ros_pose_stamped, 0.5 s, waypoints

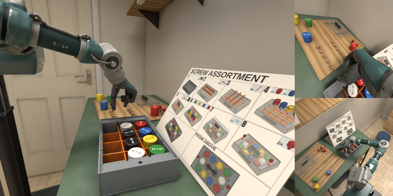R 422 -332 985, -13 20 -97, 88 47 -2, 29, tips 15 16 124, 15 77 125, 6 43 74, -10 40 66, -22 40 59. Base. Camera 284 -881 1162, 42 88 -25, 91 -42 3
pose: {position: {x: 0.4216, y: -0.3315, z: 0.9852}, orientation: {x: -0.510, y: -0.852, z: -0.054, w: 0.110}}
gripper: {position: 0.0292}
thumb: {thumb_x: 0.0151, thumb_y: 0.0162, thumb_z: 0.1243}
index: {index_x: 0.0148, index_y: 0.0774, index_z: 0.1254}
middle: {middle_x: 0.0064, middle_y: 0.0435, middle_z: 0.0743}
ring: {ring_x: -0.0099, ring_y: 0.0402, ring_z: 0.0658}
little: {little_x: -0.0215, little_y: 0.0395, little_z: 0.0590}
base: {forward: 0.0000, left: 0.0000, turn_left: 0.000}

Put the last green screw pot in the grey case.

pose: {position: {x: 0.4411, y: -0.1382, z: 0.9851}, orientation: {x: -0.465, y: -0.861, z: -0.090, w: 0.186}}
gripper: {position: 0.0300}
thumb: {thumb_x: 0.0144, thumb_y: 0.0160, thumb_z: 0.1243}
index: {index_x: 0.0149, index_y: 0.0770, index_z: 0.1254}
middle: {middle_x: 0.0064, middle_y: 0.0433, middle_z: 0.0738}
little: {little_x: -0.0213, little_y: 0.0394, little_z: 0.0583}
